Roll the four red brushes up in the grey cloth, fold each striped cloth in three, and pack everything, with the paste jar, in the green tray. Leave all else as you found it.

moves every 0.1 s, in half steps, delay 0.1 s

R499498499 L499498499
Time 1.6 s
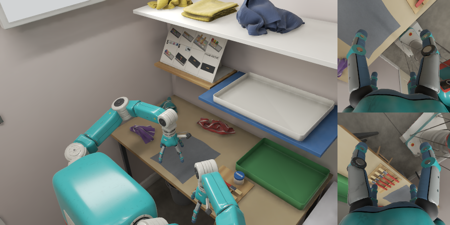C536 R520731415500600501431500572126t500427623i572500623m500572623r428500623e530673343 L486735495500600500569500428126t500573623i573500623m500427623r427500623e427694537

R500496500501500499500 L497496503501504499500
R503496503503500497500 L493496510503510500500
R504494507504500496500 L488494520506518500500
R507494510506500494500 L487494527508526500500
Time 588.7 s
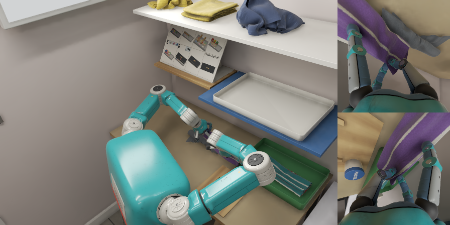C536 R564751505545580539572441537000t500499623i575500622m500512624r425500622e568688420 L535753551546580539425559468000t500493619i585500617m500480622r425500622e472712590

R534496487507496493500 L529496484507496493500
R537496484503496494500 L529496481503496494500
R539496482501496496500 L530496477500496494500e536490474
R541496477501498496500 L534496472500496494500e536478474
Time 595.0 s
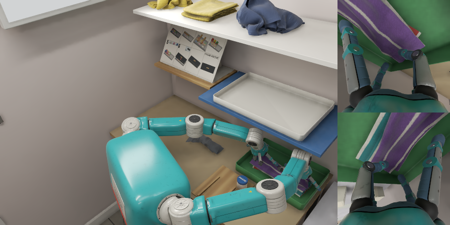C536 R639766476531591529575458551043t500471623i590500614m500528623r409500613e575706407 L601766513534589531429546447041t500526623i593500611m500471623r407500611e515716522

Rt500499500i503500497r497500497 Li503500497r498500498
Ri503500497 Lr498500498
Ri503500497r494500495 Li501500499r498500498
Ri506500495 L496496499
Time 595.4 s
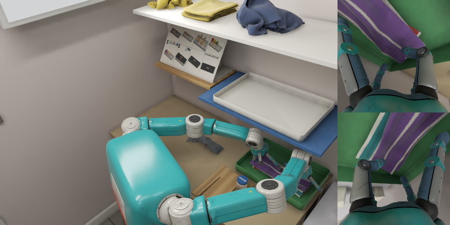C536 R639766476531591529575458551048t500469623i592500612m500531623r408500612e575706407 L601766513534589531429546447048t500530623i596500608m500470623r407500611e515716522

Rr497500497
R496494499i503500497r498500498 L497496500r498500498
Ri502500498 L499494499
R499494499 L497492497r496500496
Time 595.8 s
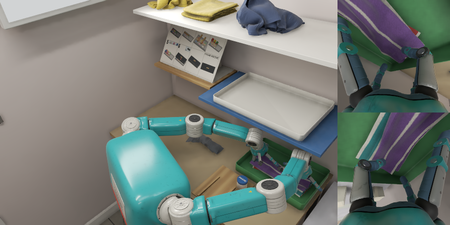C536 R639766476531591529575458551048t500469623i595500610m500531623r406500610e575705407 L601766513534589531429546447048t500530623i596500608m500470623r408500612e515716523

R497494497i503500497
R494490497501500499500 L497492497501500499500
R494486497503500497500 L496488496503500497500
R493484496504500496500i502500498 L492482494504500496500
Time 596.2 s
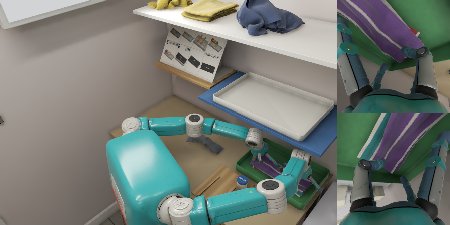C536 R639765475532590529575457550048t500469623i595500610m500531623r405500610e575704405 L601764513535588532429547447048t500530623i596500608m500470623r408500612e515716524

R492482491506498492500 L490478496506500494500
R489476488507498490500 L487476490507500493500
R485472487510498487500i502500498e495470457 L483474486507500490500
R482472484512498486500 L480474485509500489500
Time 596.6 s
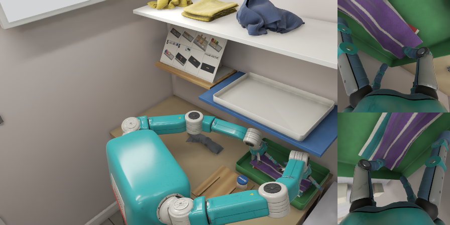C536 R637761473537587534572450549048t500469623i594500610m500531623r405500610e575699397 L599760511539585536432553450048t500530623i596500608m500470623r408500612e514713529

R479476481510498487500 L480476485510500490500
R479480481510498487500 L481480483510500490500
R481482483509500489500 L481482483509500492500e500500506
R482486487507500490500 L483486486506500494500
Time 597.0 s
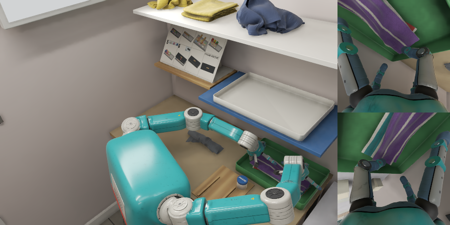C536 R633756470545579541565440545048t500469623i594500611m500531623r405500610e573694387 L595756508545579542436561454048t500530623i596500608m500470623r408500612e514712531

R485490490506498494500 L488490487504500496500
R492494491503498497500 L490494493
hold
hold
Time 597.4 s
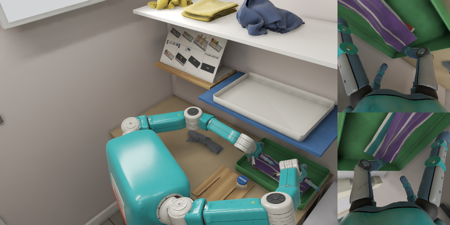C536 R631755468547576544563435544048t500469623i594500611m500531623r405500610e572693384 L593754506547576544438564455048t500530623i596500608m500470623r408500612e514711532

hold
hold
R489496500501506504500t500492500m500509500 L489498505
R479496501504512507500t500485500m500515500 L476498512501500499500
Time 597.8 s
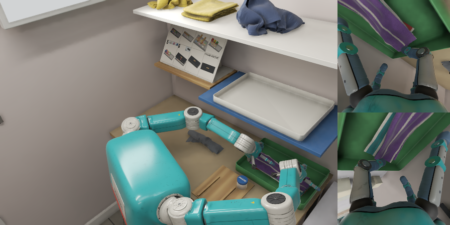C536 R631755468547576544563436543049t500469623i594500611m500531623r405500610e572693384 L593754506547577544437564455048t500530623i596500608m500470623r408500612e514711533

R470496504507516510500t500487500 L463498522
R465496504507518513500 L454498525501500499500
R462494504508520514500 L451498527501500499500
R460494502508522514500 L451500527
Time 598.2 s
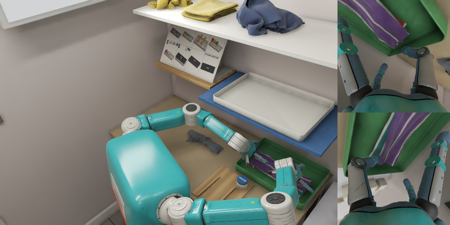C536 R624754469546578542573440532076t500455623i594500611m500545623r405500610e571692383 L585755510548576545438565456048t500530623i596500608m500470623r408500612e511711544

R460494502507522516500 L453500526501500499500
R462494504507520516500 L453498526
R460494505508520514500 L453498526
R460496505508522514500 L453500526
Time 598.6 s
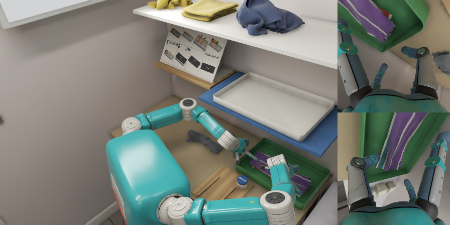C536 R616754469543581539584448516077t500455623i594500611m500545623r405500610e571690382 L574755516549575545439566457048t500530623i596500608m500470623r408500612e507711554

R462496504507522516500 L451500527
R462498504505522514500 L453500529501500501500
R460500505505522514500 L454500527500500503500
R463500505504522513500e500488514 L454502527499500504500e477508542
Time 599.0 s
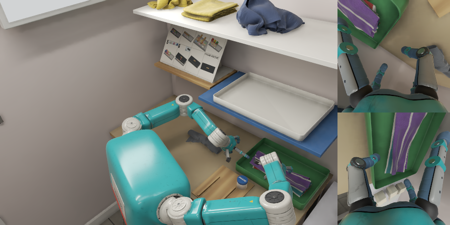C536 R608754470541584536590457498077t500455623i594500611m500545623r405500610e571689383 L564756522549575545438566457048t500530623i596500608m500470623r408500612e502710563

R465502506501522513500 L456502529497502506500e472510540
R464502509501522513500 L454502530496502507500
R463504508501524516500 L456500529494500506500
R465504506503524514500 L454502527497500506500
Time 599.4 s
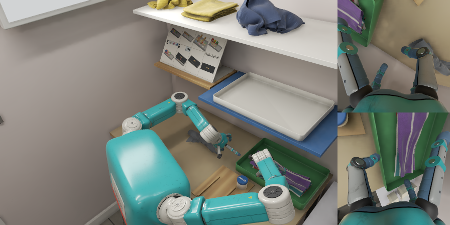C536 R600755472538587531593467482077t500455623i594500611m500545623r405500610e571687387 L554757529546578542435562456048t500530623i596500608m500470623r408500612e495712572

R466502508501522513500 L454502530497500506500
R466502508501522513500 L454502530497500506500
R464502509501524513500 L456502529496502507500
R465504506501524513500 L454502527496502507500
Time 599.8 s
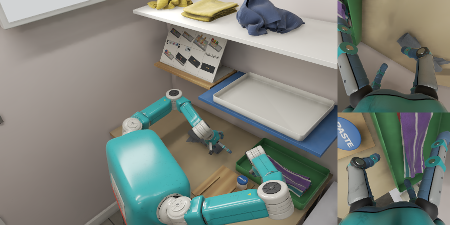C536 R592757473533591526591477465077t500455623i594500611m500545623r405500610e571686391 L545758535543581540433558455048t500530623i596500608m500470623r408500612e487711580

R465504506503524514500 L456502529496500504500
R465504506503522514500 L456502529494502506500
R465504506500522514500 L457502533493504510500
R465504506500522514500 L458502535490504510500
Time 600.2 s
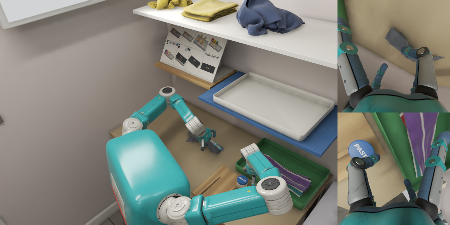C536 R585758475528594522585487449077t500455623i594500611m500545623r405500610e571686395 L535759542540585536429553453048t500530623i596500608m500470623r408500612e477711588

R464502509501524513500 L461500537487506510500
R465504506501524513500 L462500539486508514500
R465506506500522514500 L464500540486510514500
R466508508498520516500 L465502539484510512500
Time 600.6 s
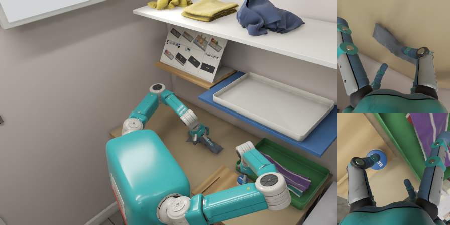C536 R577760476521596518576495435077t500455623i594500611m500545623r405500610e571687399 L526760550533591525422541452048t500530623i596500608m500470623r408500612e461709595

R470512509495516515500 L467500535486508511500
R476514509491510514500 L473498529487506510500
R484512507491506511500e500504525 L480500522490506507500
R490508504494502508500 L487500515493504504500
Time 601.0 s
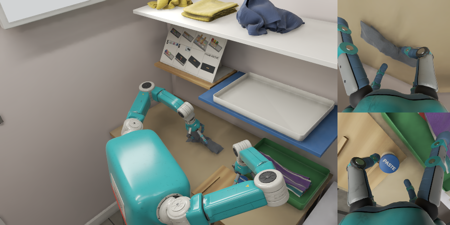C536 R571763478512599511569500427077t500455623i594500611m500545623r405500610e571688404 L520761557527595513417530454048t500530623i596500608m500470623r408500612e449707598

R493502501 L491498508
R496500499499500501500
hold
hold
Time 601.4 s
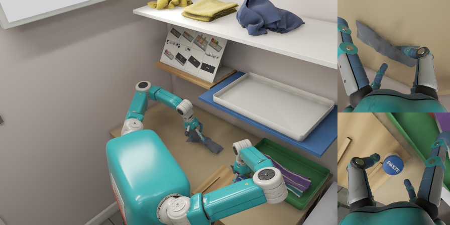C536 R570764479509599509568500427077t500455623i594500611m500545623r405500610e571689406 L519761559526596511416528454048t500530623i596500608m500470623r408500612e447707598

R500504500501500499500
R500510500503500497500
R499516499503500497500
R499520499504500496500
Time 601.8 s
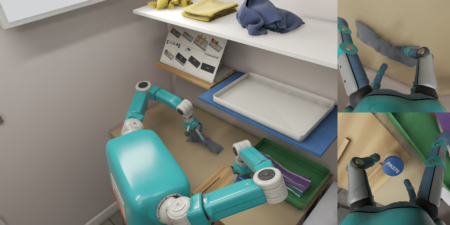C536 R570766479510599510568500427077t500455623i594500611m500545623r405500610e572690405 L519761559526596511416528454048t500530623i596500608m500470623r408500612e447707598

R499524499506500494500
R497522500504500496500
R497520500504500496500
R499516501
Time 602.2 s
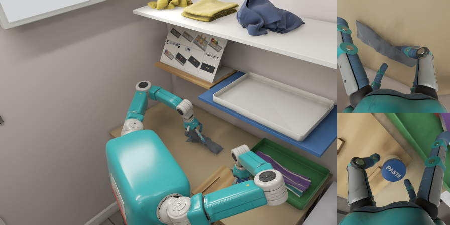C536 R570772479513598513568500427077t500455623i594500611m500545623r405500610e573692405 L519761559526596511416528454048t500530623i596500608m500470623r408500612e447707598

R500512500503500497500
R499508499
hold
hold
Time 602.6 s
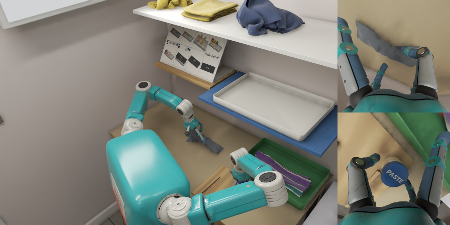C536 R570775479515598515568501427077t500455623i594500611m500545623r405500610e573694405 L519761559526596511416528454048t500530623i596500608m500470623r408500612e447707598

hold
Rt500508500m500491500r499500499
Rt500512500m500488500
Rt500512500m500488500
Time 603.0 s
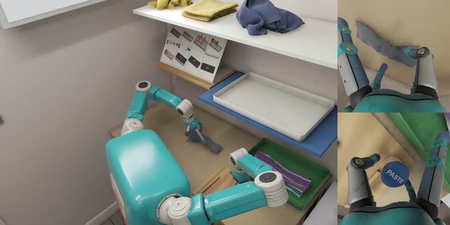C536 R570775479515598515568501427070t500459623i594500611m500542623r405500610e573694405 L519761559526596511416528454048t500530623i596500608m500470623r408500612e447707598

Rt500508500m500492500
Rt500505499i502500498m500493499r499500499
Rt500503500i503500498m500497500r498500498
Rt500504499m500496499
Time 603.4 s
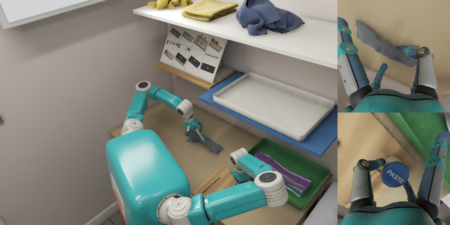C536 R570775479515598515568501427049t500469623i594500611m500531623r406500611e573694405 L519761559526596511416528454048t500530623i596500608m500470623r408500612e447707598

Rt500510497i500500499m500488496r500500499
Rt500515494i496500503m500480492r503500502
Rt500515494i495500504m500478491r505500504
Rt500515494i495500504m500478491r504500503
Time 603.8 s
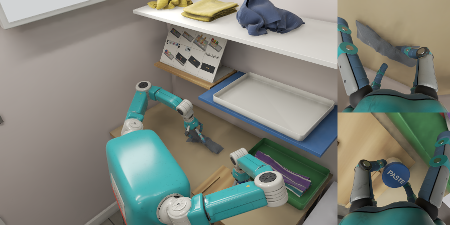C536 R570775479515598515568501427044t500472622i593500611m500529622r410500614e573694405 L519761559526596511416528454048t500530623i596500608m500470623r408500612e447707598

Ri495500504r503500502
Ri494500504r502500501
Ri494500504
Ri494500504r499500499
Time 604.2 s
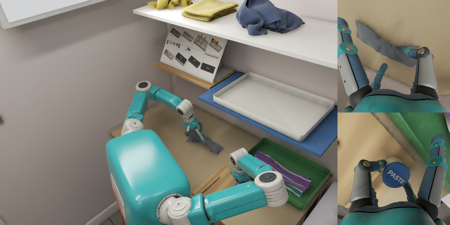C536 R570775479515598515568501427044t500472622i587500616m500529622r417500619e573694405 L519761559526596511416528454048t500530623i596500608m500470623r408500612e447707598

R500492500500500497500i494500503
R499484499501500496500i494500503
R499476499503500497500
R503468497504500496500i495500502
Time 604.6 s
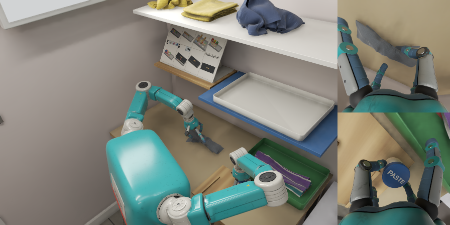C536 R570773479517597515568500427044t500472622i579500620m500529622r419500620e573692405 L519761559526596511416528454048t500530623i596500608m500470623r408500612e447707598

R509464497506500494500
R513464499507500493500
R518468499507500490500e493478484
R524474499507500490500
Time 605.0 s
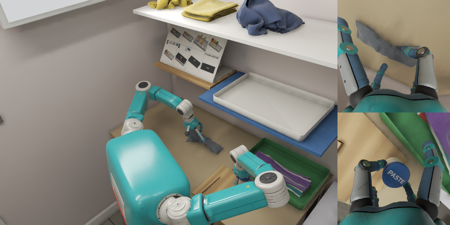C536 R573766479521596520568500427044t500472622i576500621m500529622r419500620e572688401 L519761559526596511416528454048t500530623i596500608m500470623r408500612e447707598

R528478501509500492500
R531480501509500492500
R530484502507500490500
R531486503506500492500
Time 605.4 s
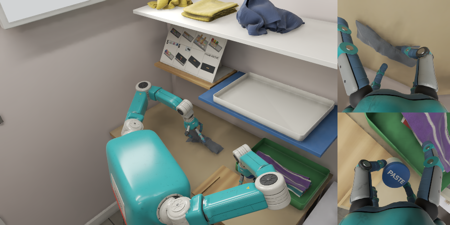C536 R579762479527593526568500427044t500472622i575500621m500529622r419500620e571687398 L519761559526596511416528454048t500530623i596500608m500470623r408500612e447707598

R532488505504500496500
R534492506
R532494508
R531494509
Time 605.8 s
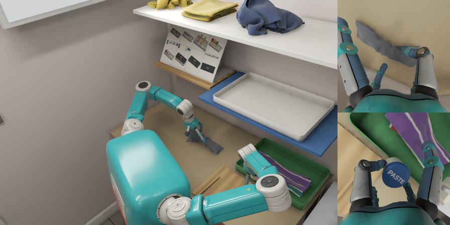C536 R587760481530591528568500427044t500472622i575500621m500529622r419500620e572689397 L519761559526596511416528454048t500530623i596500608m500470623r408500612e447707598

R532494508
R532496508
R532498508
R534498509
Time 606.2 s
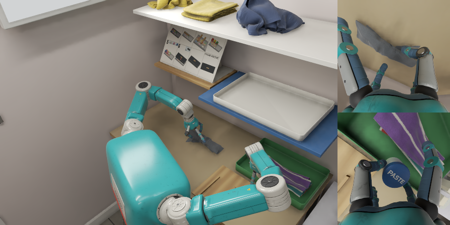C536 R594760483530591528568500427044t500472622i575500621m500529622r419500620e572691399 L519761559526596511416528454048t500530623i596500608m500470623r408500612e447707598

R530502508497500503500
R523510506491500508500
R514518503490500513500
R507524502488500514500
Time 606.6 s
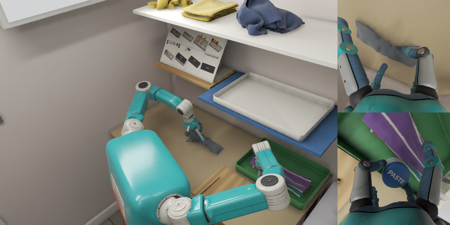C536 R600762484526594524568500427044t500472622i575500621m500529622r419500620e573694403 L519761559526596511416528454048t500530623i596500608m500470623r408500612e447707598

R503526500488500511500
R501530501491500508500
R500530500493500507500
R499526499
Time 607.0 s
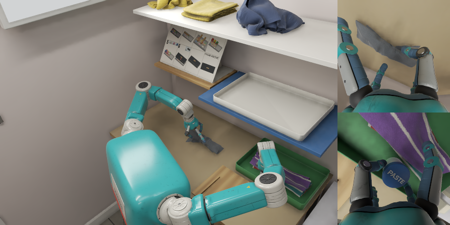C536 R601769484518597517568500427044t500472622i575500621m500529622r419500620e574699409 L519761559526596511416528454048t500530623i596500608m500470623r408500612e447707598

R499520499499500501500
R499514499499502501500
R497510500e498500507
R497508500
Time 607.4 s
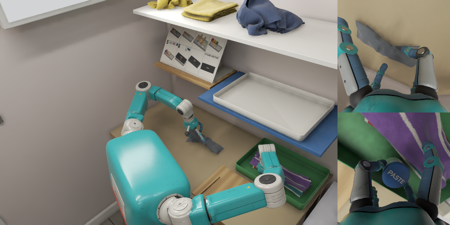C536 R601774484516598515568500426044t500472622i575500621m500529622r419500620e574701410 L519761559526596511416528454048t500530623i596500608m500470623r408500612e447707598

R499504499
R500504497
R499504499
R499504499
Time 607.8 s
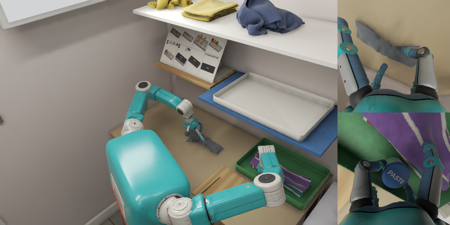C536 R601775484516598515568500426044t500472622i575500621m500529622r419500620e574701410 L519761559526596511416528454048t500530623i596500608m500470623r408500612e447707598

hold
hold
hold
hold
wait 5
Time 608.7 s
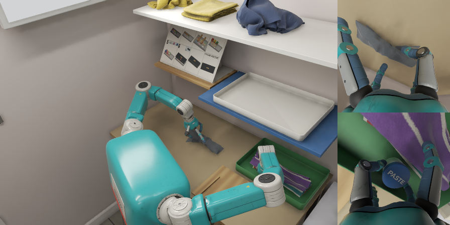C536 R601775484516598515568500426044t500472622i575500621m500529622r419500620e574701410 L519761559526596511416528454048t500530623i596500608m500470623r408500612e447707598

hold
hold
hold
hold
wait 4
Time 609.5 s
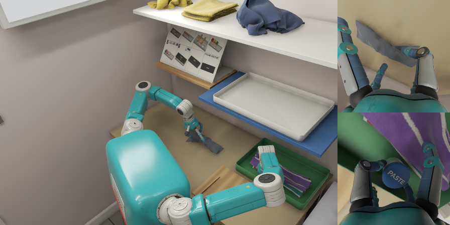C536 R601775484516598515568500426044t500472622i575500621m500529622r419500620e574701410 L519761559526596511416528454048t500530623i596500608m500470623r408500612e447707598

hold
hold
hold
hold
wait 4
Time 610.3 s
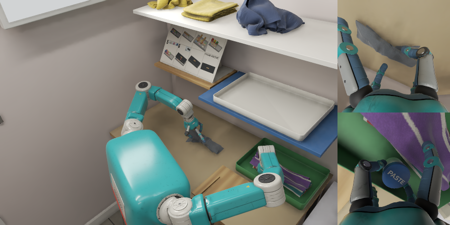C536 R601775484516598515568500426044t500472622i575500621m500529622r419500620e574701410 L519761559526596511416528454048t500530623i596500608m500470623r408500612e447707598

hold
hold
hold
hold
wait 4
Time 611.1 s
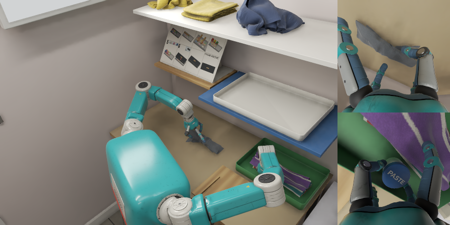C536 R601775484516598515568500426044t500472622i575500621m500529622r419500620e574701410 L519761559526596511416528454048t500530623i596500608m500470623r408500612e447707598

hold
hold
hold
hold
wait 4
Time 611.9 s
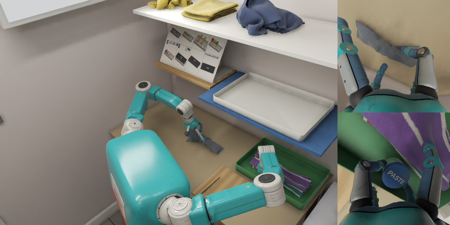C536 R601775484516598515568500426044t500472622i575500621m500529622r419500620e574701410 L519761559526596511416528454048t500530623i596500608m500470623r408500612e447707598

hold
hold
hold
hold
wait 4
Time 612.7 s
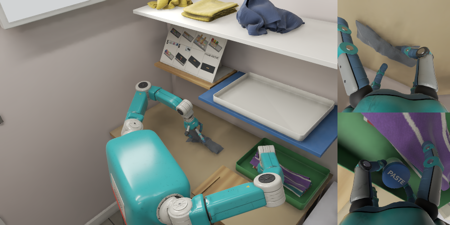C536 R601775484516598515568500426044t500472622i575500621m500529622r419500620e574701410 L519761559526596511416528454048t500530623i596500608m500470623r408500612e447707598

hold
hold
hold
hold
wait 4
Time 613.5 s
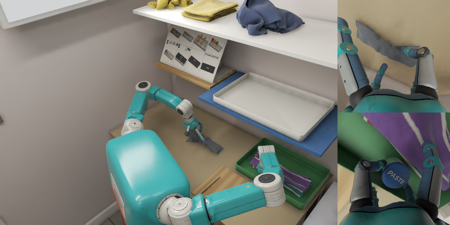C536 R601775484516598515568500426044t500472622i575500621m500529622r418500620e574701410 L519761559526596511416528454048t500530623i596500608m500470623r408500612e447707598

hold
hold
hold
hold
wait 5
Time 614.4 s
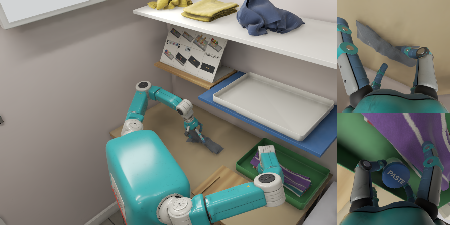C536 R601775484516598515568500426044t500472622i575500621m500529622r418500619e574701410 L519761559526596511416528454048t500530623i596500608m500470623r408500612e447707598

hold
hold
hold
hold
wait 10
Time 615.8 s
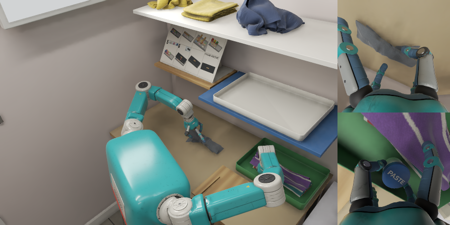C536 R601775484516598515568500426044t500472622i575500621m500529622r417500619e574701410 L519761559526596511416528454048t500530623i596500608m500470623r408500612e447707598

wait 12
R499502499t500512496m500482493r499500499
R499500499t500505499m500493498r499500500
R499498499t500499500m500501500
Rt500498500m500502500r499500499
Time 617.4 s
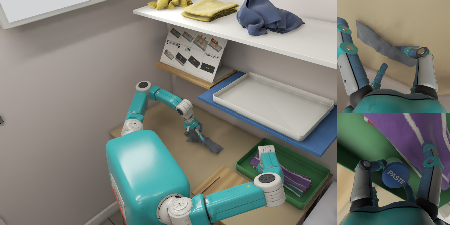C536 R601775484516598515568500426046t500471623i575500621m500530622r418500619e574701410 L519761559526596511416528454048t500530623i596500608m500470623r408500612e447707598

R499498499t500497500m500503500
R499496499t500496500m500503500r501500501
Rt500489500i509500496m500511500r494500496
Rt500489501i514500492m500511501r490500493
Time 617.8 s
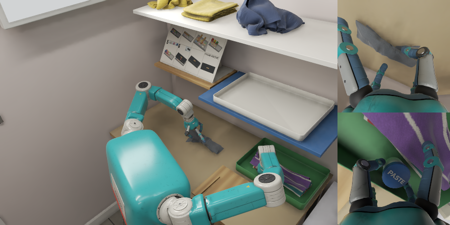C536 R601775484516598515568500426056t500465623i577500621m500534622r416500618e574701410 L519761559526596511416528454048t500530623i596500608m500470623r408500612e447707598

R499494499i512500493r494500496
Rt500496500i511500493r492500493
R499498499i508500495m500502500r494500495
R497502500i506500495r494500495
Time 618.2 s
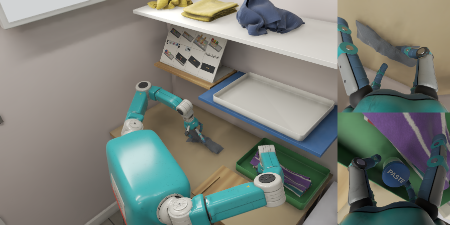C536 R601775484516598515568500426073t500457623i593500612m500543623r407500612e574701410 L519761559526596511416528454048t500530623i596500608m500470623r408500612e447707598

Ri503500497
Ri503500497
R499496499i503500497
hold
R500494500
hold
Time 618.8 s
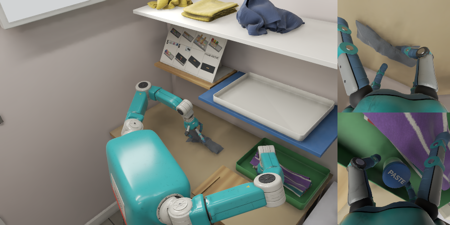C536 R601775484516598515568500426074t500456623i593500612m500543623r404500609e574701410 L519761559526596511416528454048t500530623i596500608m500470623r408500612e447707598

R499494499
R499492499
R499482499
R497472500501498499500
